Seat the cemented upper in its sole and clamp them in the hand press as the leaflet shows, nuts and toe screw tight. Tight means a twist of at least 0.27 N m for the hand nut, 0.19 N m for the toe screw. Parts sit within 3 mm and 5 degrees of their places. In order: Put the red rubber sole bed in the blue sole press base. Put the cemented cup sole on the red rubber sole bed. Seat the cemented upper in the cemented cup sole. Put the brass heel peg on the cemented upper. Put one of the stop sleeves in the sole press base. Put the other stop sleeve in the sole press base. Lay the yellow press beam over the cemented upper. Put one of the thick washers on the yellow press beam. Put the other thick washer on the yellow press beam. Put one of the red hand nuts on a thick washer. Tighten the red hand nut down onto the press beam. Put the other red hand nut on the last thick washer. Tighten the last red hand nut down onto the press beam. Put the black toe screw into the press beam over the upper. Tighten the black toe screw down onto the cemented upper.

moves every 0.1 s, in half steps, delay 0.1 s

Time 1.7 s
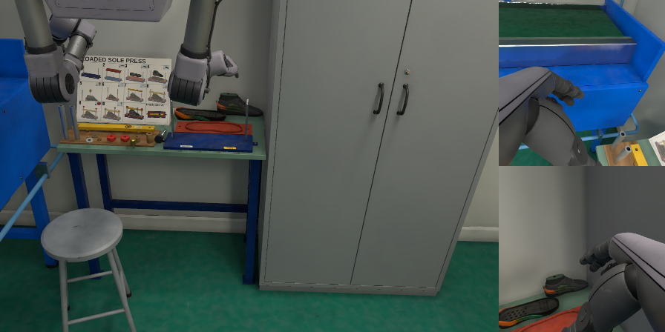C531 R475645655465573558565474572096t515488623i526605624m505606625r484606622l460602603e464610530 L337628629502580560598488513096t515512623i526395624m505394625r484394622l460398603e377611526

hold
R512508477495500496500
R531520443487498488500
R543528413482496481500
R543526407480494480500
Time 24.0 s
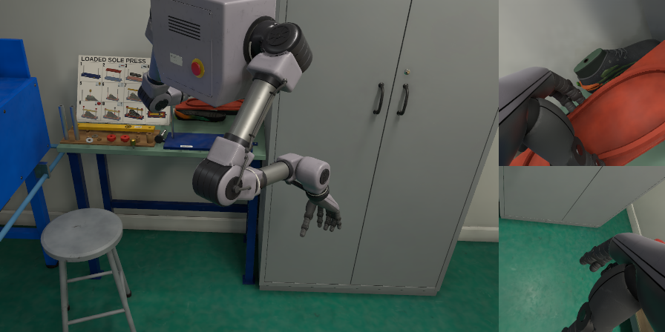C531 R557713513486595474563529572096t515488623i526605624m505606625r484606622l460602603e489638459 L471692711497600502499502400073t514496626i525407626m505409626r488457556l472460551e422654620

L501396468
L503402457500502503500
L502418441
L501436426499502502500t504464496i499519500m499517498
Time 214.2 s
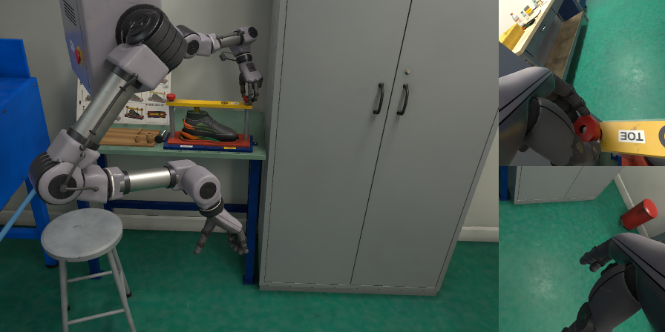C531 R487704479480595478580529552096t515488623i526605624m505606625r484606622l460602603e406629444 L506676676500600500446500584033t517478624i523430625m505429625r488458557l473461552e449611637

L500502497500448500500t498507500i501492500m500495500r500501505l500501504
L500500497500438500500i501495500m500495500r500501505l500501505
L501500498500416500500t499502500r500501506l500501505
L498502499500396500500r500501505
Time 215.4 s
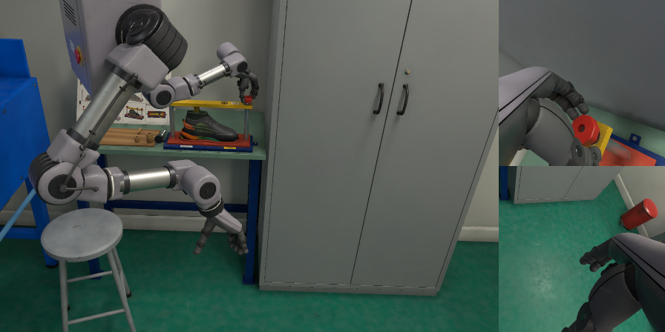C531 R487704479480595478580529552096t515488623i526605624m505606625r484606622l460602603e406629444 L506676675501600499447500415043t515482624i523424625m505424625r489460566l473462559e430645606

L504500501503442502500t500496500i500503500m500504500
Lt500497500i500503500m500499500
Lt500501500m500501500
Lt501489497i500505499m500506498r500500499l500500499
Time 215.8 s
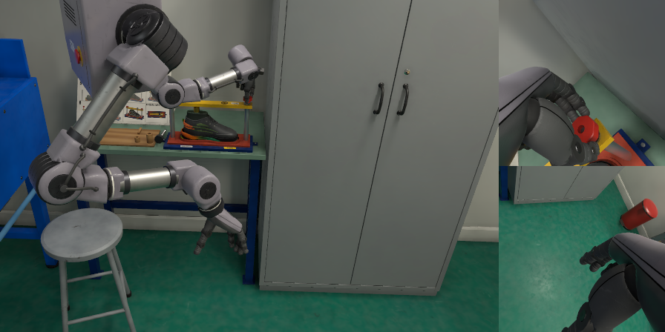C531 R487704479480595478580529552096t515488623i526605624m505606625r484606622l460602603e406629444 L506676675501600500481500402033t515477624i523430625m505428625r489460566l473462559e438643601

L500500500499516502500t502478494i499509498m500512497r500500497l500500497
L498500499499558502500t501482495i499508498m500509497
L498500499500596500500t501480494i499509498m500511496r500500497
L498500499500614500500t501478493i499511498m500512496r500500497l500500498
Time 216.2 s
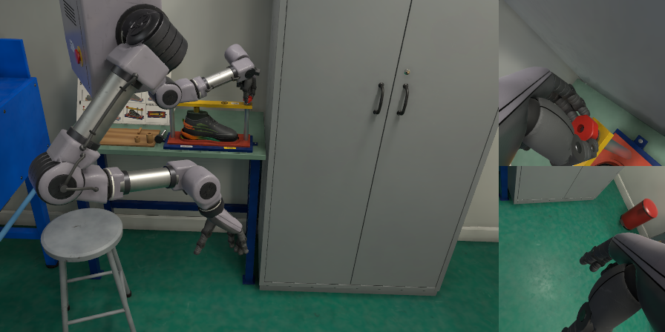C531 R487704479480595478580529552096t515488623i526605624m505606625r484606622l460602603e406629444 L506676675500600500456500410028t516474624i522431625m505430625r489460563l473462557e436644602

L497500500500614500500t502475492i499512497m500513495l500500498
L499500502498614499500t502473491i499513497m500514495r500500497l500500498
L499500502498614499500t502471490m500514495r500499497l500499498
L499500502498616499500t502474491i499511497m500513496l500499498
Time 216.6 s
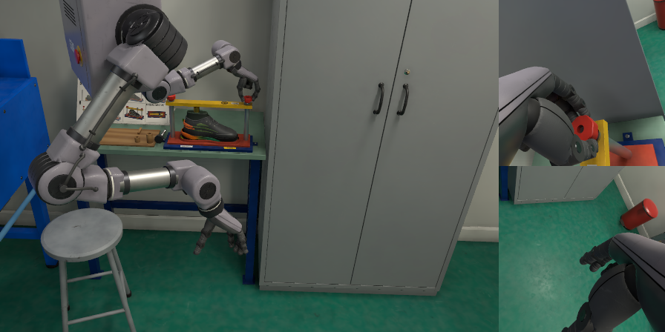C531 R487704479480595478580529552096t515488623i526605624m505606625r484606622l460602603e406629444 L506676675499600500405499468027t515474624i522433625m505431625r489460560l473462554e424644614

L499500502498618499500t502476492i499509497m500511496r500499498l500499498
L500500503498616499500t501478493i499508498m500510497r500499498l500499498
L500500503498608499500t501480494i500507498m500509497
L502500501498586499500t500481494r500499499l500499499
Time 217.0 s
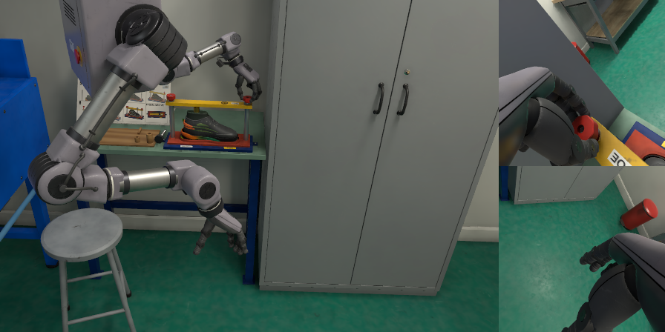C531 R486704479480595478580529552096t515488623i526605624m505606625r484606622l460602603e406629444 L505676675499600501412499547028t516474624i522432625m505431625r488458557l472461552e429633629

L502500501498568499500r500499499l500499499
L503500502499558502500
L503500500499550502500t500488497i500505499m500506498
L504498498500532500500t500498500i500502500m500502500
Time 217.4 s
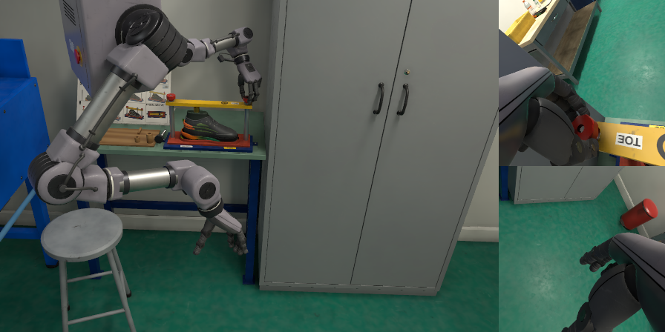C531 R486704479480595478580529552096t515488623i526605624m505606625r484606622l460602603e406629444 L505676676500600500443500582028t516474624i522432625m505431625r488457556l472460551e444618635

L502498497500514500500t500501500i500501500m500499500r500501501l500501501
Li500499500
L503500500500496500500t499500500m500499500
L503500500500476500500t499500500i500498500m500499500
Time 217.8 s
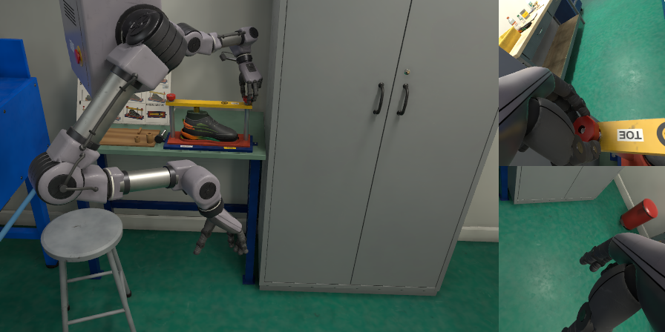C531 R487704479480595478580529552096t515488623i526605624m505606625r484606622l460602603e406629444 L505676675500600500451500587031t517477624i522431625m505430625r488458556l472461551e450609637

L500500500500458500500t498503500i500496500m500496500
L498502496500450500500t498506500i501493500m500494500r500501503l500501503
L500502497500450500500t498506500r500501505l500501505
L501502498500430500500t499504500m500497500r500501505l500502505
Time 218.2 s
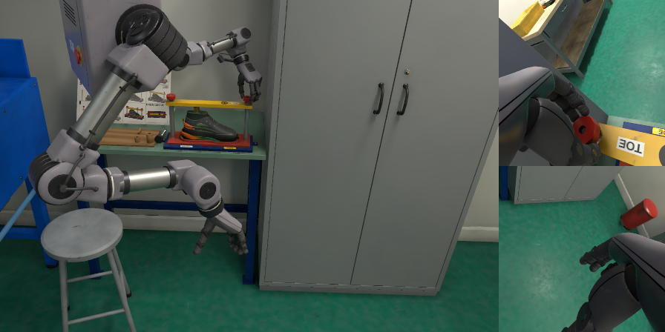C531 R487704479480595478580529552096t515488623i526605624m505606625r484606622l460602603e406629444 L506676675500600500428500570041t516481624i523425625m505425625r488459558l473461553e441621634

L500500500500408500500r500501506l500501504
L500502497498392499500l500500503
L502502497500386497500r500500503
L504500498501384498500r500500502
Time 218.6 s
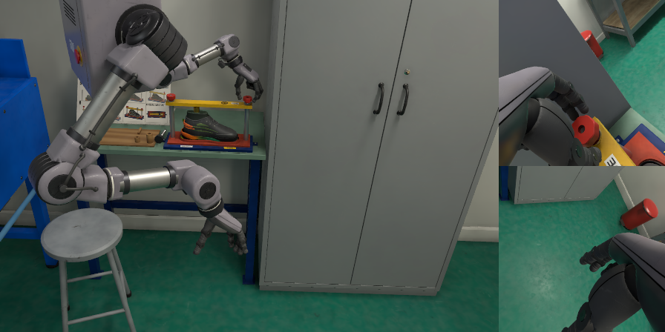C531 R486704479480595478580529552096t515488623i526605624m505606625r484606622l460602603e406629444 L506676675499600499401499512046t515484624i523423625m505423625r489460565l473462558e427636627

L503500500501384498500l500500501
L502500501500384500500
L502502501502386501500t500499500
L502502501503384502500t500496500i500503500m500504500
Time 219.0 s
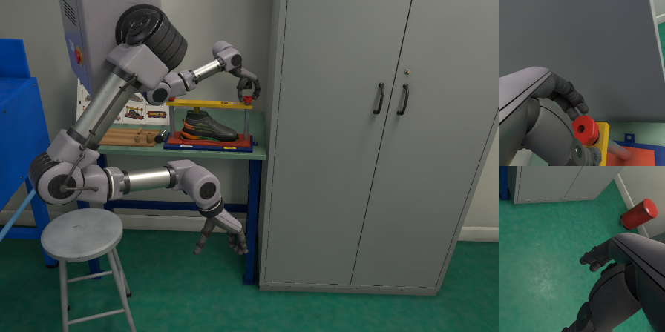C531 R487704479480595478580529552096t515488623i526605624m505606625r484606622l460602603e406629444 L506676675501600498423499436046t515484624i523423625m505423625r489460566l473462560e425645612

L503502500503384502500t500492500i499507500m500507500
L503500500503418502500t500490500i499510500m500504500
L503498500503460502500t500496500i500504500m500504500
Lt500497500i500504500m500499500
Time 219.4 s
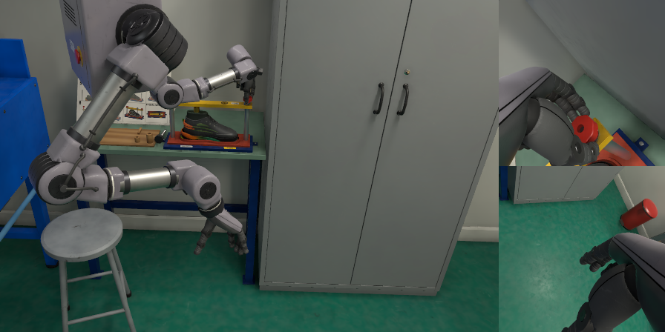C531 R487704479480595478580529552096t515488623i526605624m505606625r484606622l460602603e406629444 L507676675501600500479500402032t515476624i523430625m505428625r489460566l473462560e437644601

Lt501493498m500504499r500500499l500500499
L500500500499502502500t502481495i499509498m500509497r500500497l500500497
L500502500499534502500t503471490i499515496m500515495
L499502502500576500500r500500497
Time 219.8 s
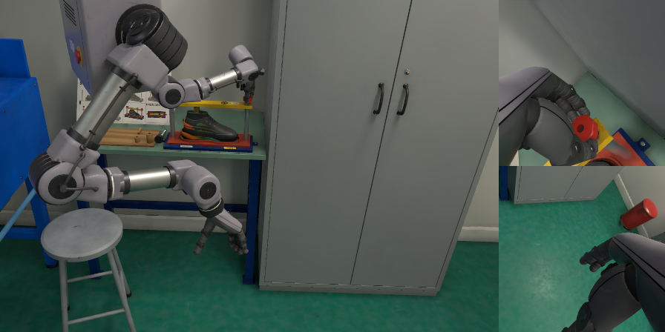C531 R487704479480595478580529552096t515488623i526605624m505606625r484606622l460602603e406629444 L507676675500600500479500402028t515474624i522431625m505429625r489460564l473462558e439643601

L497500500500604500500t503470489i499516495m500516494r500500497l500500498
L497500500500614500500t503471490i499515496m500515495l500500498
L497500500500616500500t502474491i499513496m500513496r500500497l500500498
L497500500498618499500t502476492i499511497m500511496r500500497l500500498
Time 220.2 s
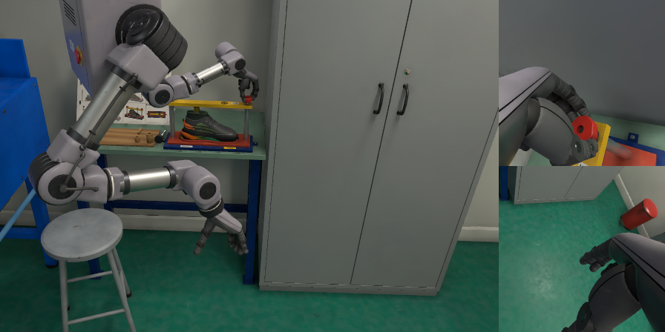C531 R487704479480595478580529552096t515488623i526605624m505606625r484606622l460602603e406629444 L506676675499600500420499440027t515474624i522433625m505431625r489460561l473462555e428645608

L499500502498618499500t501479494i499509498m500510497l500499498
L499500502498614499500t501482495i499508498m500508498r500499497l500499498
L499500502498616499500t501484495i500507498m500507498l500499498
L500500503498616499500t501485496i500506498l500499498
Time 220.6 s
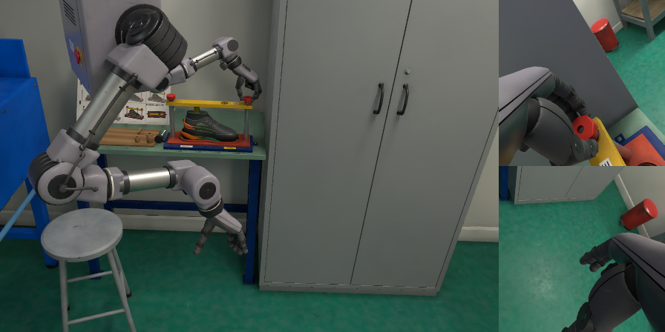C531 R486704479480595478580529552096t515488623i526605624m505606625r484606622l460602603e406629444 L505676675499600500402499517028t515474624i522433625m505431625r488460557l473461553e425638624

L500500503498598499500t500485496r500499499
L502500501498576499500t500482495i499508498r500498499l500499499
L502500501498560499500t500478494i499510498m500509497
L503500502500554500500t500476493i499511498m500510497
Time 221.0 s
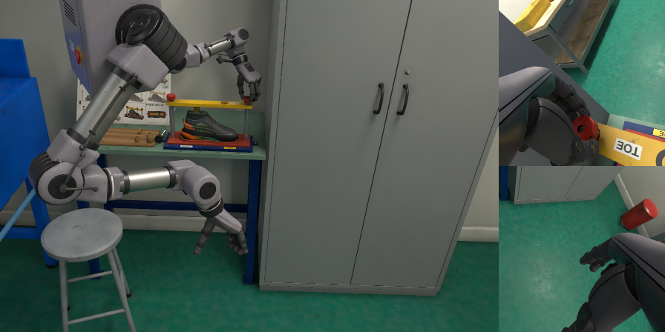C531 R487704479480595478580529552096t515488623i526605624m505606625r484606622l460602603e406629444 L505676675500600500431500572028t516475624i522432625m505431625r488458556l472460551e438624634

L504500501500544500500t500488498i500506499m500505499
L504500498500524500500t500501500i500501500m500501500r500501500
L504500498500510500500t500501500i500500499m500499500
Lt499501500i500499500
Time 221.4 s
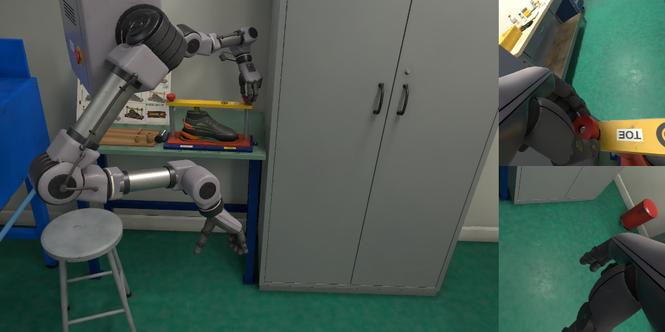C531 R487704479480595478580529552096t515488623i526605624m505606625r484606622l460602603e406629444 L505676675500600500450500587030t517476624i522432625m505430625r488458556l472460551e449610637

L503500500500492500500t499500500m500499500
L503500500500472500500t499501500i500499500m500498500
L500502497500456500500t499504500i500495500m500495500r500500501l500501501
L500500497500450500500t498506500i501492500m500494500r500501505l500501504
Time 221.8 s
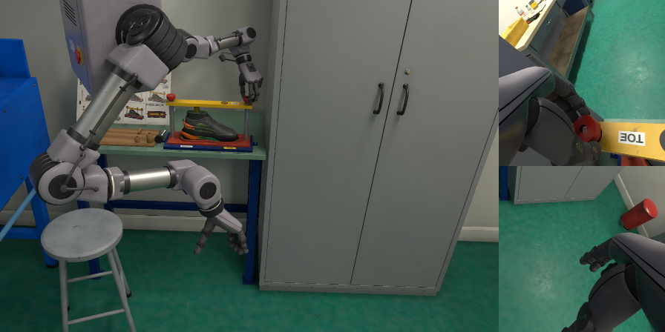C531 R487704479480595478580529552096t515488623i526605624m505606625r484606622l460602603e406629444 L506676675500600500441500581034t517478625i523430625m505429625r488458556l472460551e447614636

L500500497500446500500t498506500i501493500r500502506l501502505
L500500500500428500500t499503500i500497500r500502506l500502505
L500502500498404499500r500501505l500501504
L500502497498390499500r500500504l500500503
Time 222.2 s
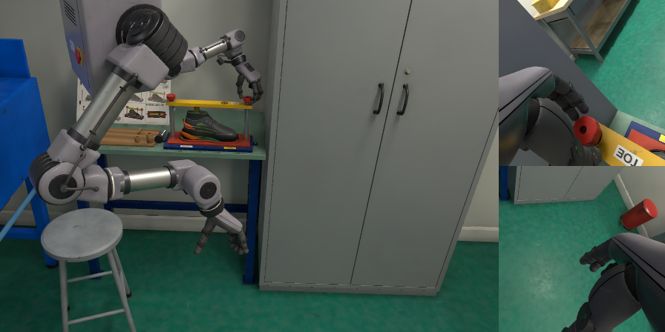C531 R487704479480595478580529552096t515488623i526605624m505606625r484606622l460602603e406629444 L506676675499600500411499546046t515484625i523423625m505423625r489460562l473463556e434629632

L502502497501386498500l500500502
L504500498501382498500
L503500500501386498500r500500501l500500501
L502500501501382498500
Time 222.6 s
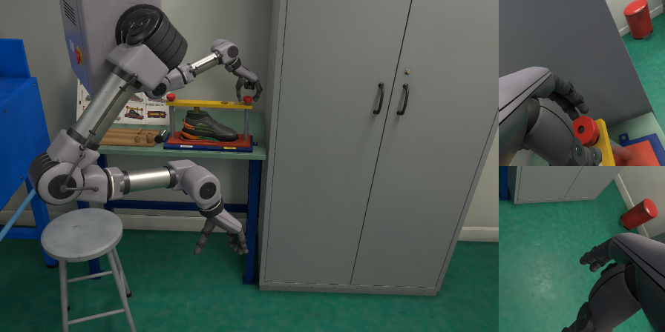C531 R487704479480595478580529552096t515488623i526605624m505606625r484606622l460602603e406629444 L506676675500600499405500468046t515484625i523423625m505423625r489460565l473463559e423642619

L503502500502384501500t500498500i500501500m500501500
L503502500500386503500t500495500i500505500m500505500
L504500501502390504500t500491500i499508500m500508500
L503500502503426502500t500495500i500505500m500505500
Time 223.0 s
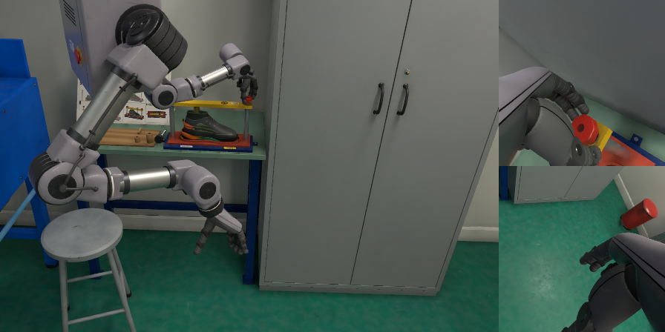C531 R487704479480595478580529552096t515488623i526605624m505606625r484606622l460602603e406629444 L506676675501600498459499409040t515481625i523426625m505426625r489460566l473462559e432645604

L503500500503468502500t500496500i500505500m500505500
Li500501500m500501500
Lt501487497i500506499m500506498r500500498l500500499
L500502500500506503500t502476493i499511497m500512496r500500497l500500497
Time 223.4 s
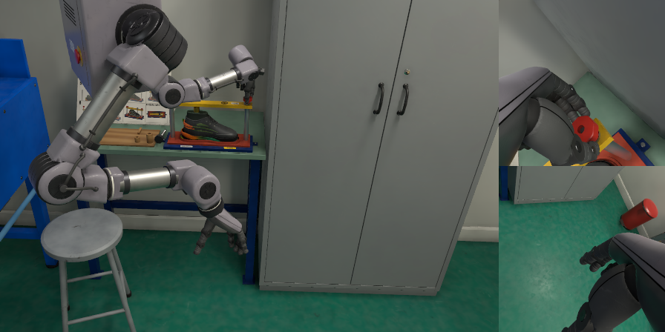C531 R487704479480595478580529552096t515488623i526605624m505606625r484606622l460602603e406629444 L507676675501600500481500402032t515476625i522431625m505429626r489460566l473462559e439643601

L498502499499542502500t502473491i499513496m500514495
L497500500500584500500t502477493i499512497r500500497
L497500500500608500500t502479494m500513496r500500497l500500498
L497500500500614500500t501477493l500500498
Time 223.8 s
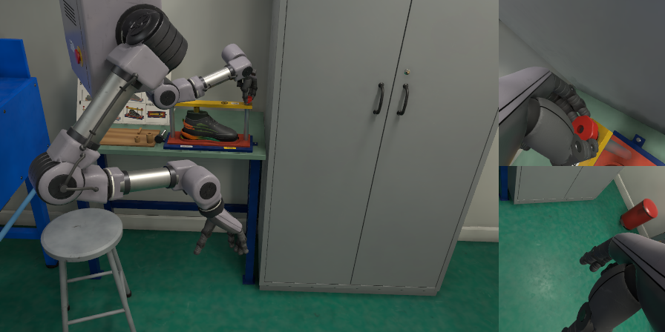C531 R487704479480595478580529552096t515488623i526605624m505606625r484606622l460602603e406629444 L506676675500600500446500416027t516474624i522432625m505431625r489460562l473462557e434645603

L497500500498616499500t501478493r500500497l500500498
L497500500498616499500t501480494i499509498m500510497l500500498
L499500502498614499500t500482495i499508498m500509497r500499497l500499498
L499500502498616499500t500484495i500507498l500499498
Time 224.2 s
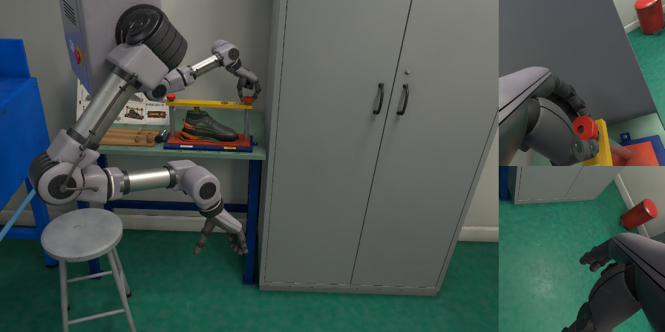C531 R487704479480595478580529552096t515488623i526605624m505606625r484606622l460602603e406629444 L506676675499600500402499480028t516475624i522433625m505431625r489460559l473462554e424643617

L498500503498616499500t500484496i500506499m500508498r500499498l500499498
L499500504498614499500t500485496m500507498r500499499
L500500503498596499500t500484496r500499499l500499499
L502500501498570499500r500499499l500499499
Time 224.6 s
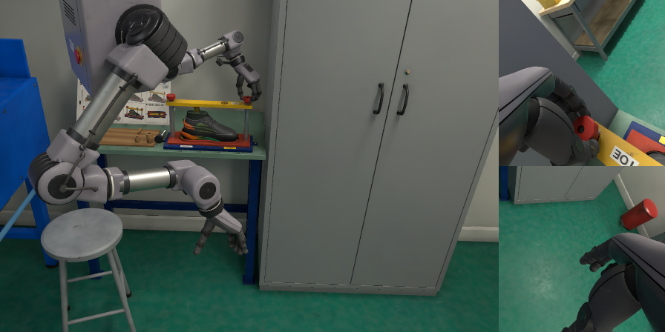C531 R487704479480595478580529552096t515488623i526605624m505606625r484606622l460602603e406629444 L505676675500600500417499556028t516475624i522433625m505431625r488459557l473461552e432630631

L503500502500558500500
L503500502500556500500t499486497r500499499
L503500500500540500500t499494499i500503499m500503499
L503500500500520500500t499500500i500501500m500500501r500500501
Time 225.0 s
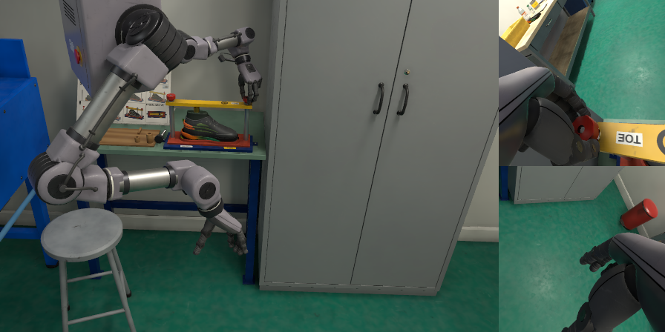C531 R486704479480595478580529552096t515488623i526605624m505606625r484606622l460602603e406629444 L505676675500600500447500585028t517475624i522432625m505431625r488458556l472460551e446615636

Lt499501500i500499500m500499500r500501501
Lt499501500m500499500
L503500500502488501500i500499500m500499500
L503500500500468500500t499501500i500498500m500498500
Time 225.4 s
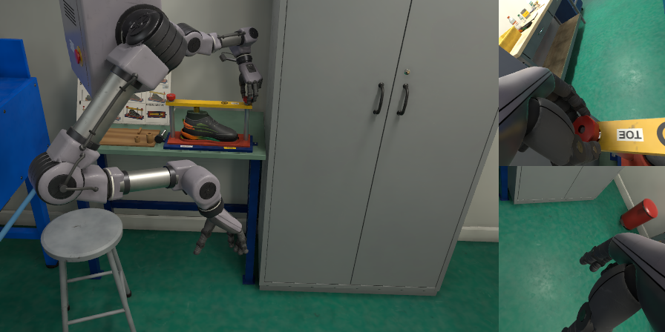C531 R487704479480595478580529552096t515488623i526605624m505606625r484606622l460602603e406629444 L506676675500600500450500587032t517478625i522431625m505430625r488458557l472460551e450609637

L498502499500456500500t499505500i501493500m500494500r500500501l500501502
L498500499500452500500t499507500i501491500m500493500r500501505l500501504
L500500497500448500500t499505500i501494500l500501504
L501500498498426499500t499502500r500501506l500501505
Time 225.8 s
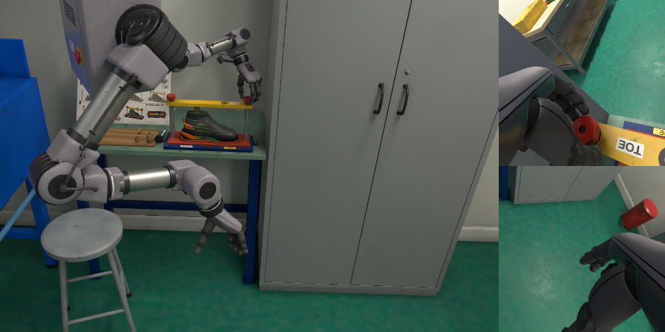C531 R487704479480595478580529552096t515488623i526605624m505606625r484606622l460602603e406629444 L506676675500600501427499568045t516483625i523423626m505424626r488459559l473461554e440622634

L498502499498400499500r500501505l500501504
L500502497498386499500l500501504
L502502497501384498500
L504500498501388498500r500500501
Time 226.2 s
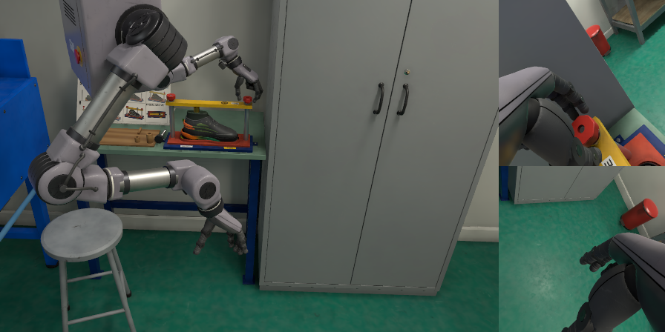C531 R486704479480595478580529552096t515488623i526605624m505606625r484606622l460602603e406629444 L506676675499600499400499506047t515484625i523422626m505423626r489460565l473462559e425637626

L503500500501384498500
L502502501500384500500
L504502501502382501500t500498500i500502500m500502500
L504500501503386502500t500494500i499506500m500506500
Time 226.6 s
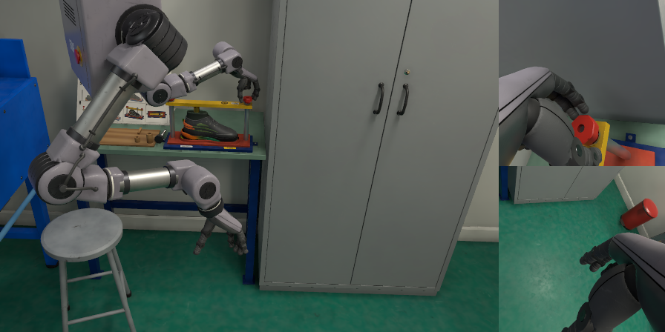C531 R487704479480595478580529552096t515488623i526605624m505606625r484606622l460602603e406629444 L506676675501600498427500431047t515484625i523422626m505423626r489460566l473463559e426645610

L504500501503392502500t500491500i499509500
L502500501503428502500t500495500i499505500m500506500
Lt500495500i499505500m500506500
L500500500500494503500t500497499m500502499
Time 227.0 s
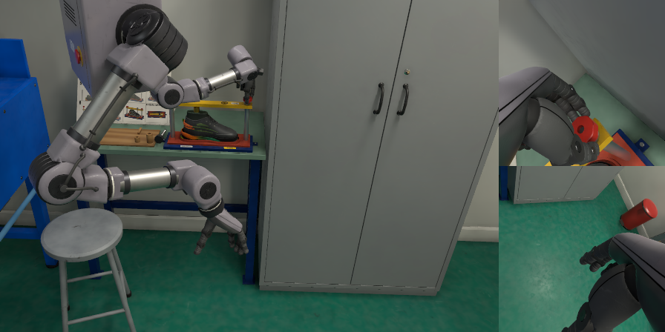C531 R487704479480595478580529552096t515488623i526605624m505606625r484606622l460602603e406629444 L507676675501600500480501402033t515477625i523430626m505429626r489460566l473463559e438643601

Lt501485496i499508498m500507497r500500498l500500499
Lt502475492i499512496m500511495r500500497l500500497
L500500500500508500500t501483495i499509497m500509497
L498500499499546502500t501486496i499508498r500500497
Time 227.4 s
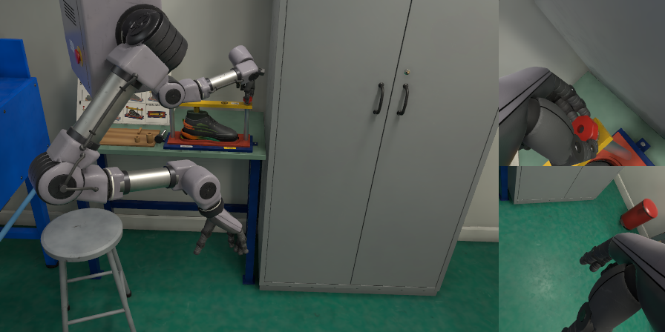C531 R487704479480595478580529552096t515488623i526605624m505606625r484606622l460602603e406629444 L507676675500600500481500402028t515474624i522432625m505430625r489460564l473463558e439643601

L498500499499588502500r500500497l500500498
L498500499500612500500l500500498
L498500499501614498500t501483496i499509498r500500497l500500498
L497500500498616499500t502480495i499510498m500510497l500500498
